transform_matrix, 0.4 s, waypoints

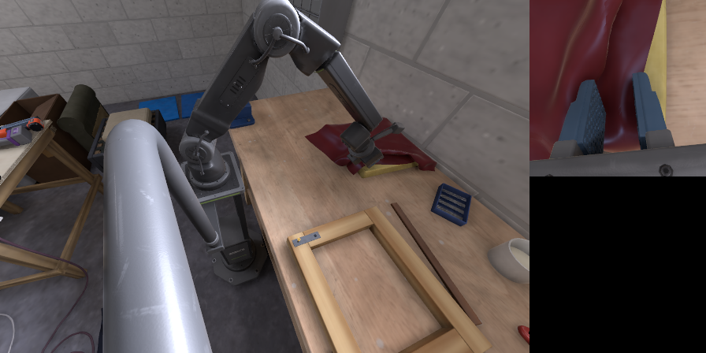R 528 -128 59, 70 4 -72, 5 -100 0, 26. Camera 45 -428 501, 21 60 -78, 95 -33 0
matrix: 0.717 0.053 0.695 0.528 0.038 -0.999 0.037 -0.128 0.696 0.000 -0.718 0.059; gripper: 0.026

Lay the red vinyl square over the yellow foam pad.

matrix: 0.718 0.056 0.693 0.528 0.039 -0.998 0.041 -0.128 0.695 -0.002 -0.719 0.056; gripper: 0.008
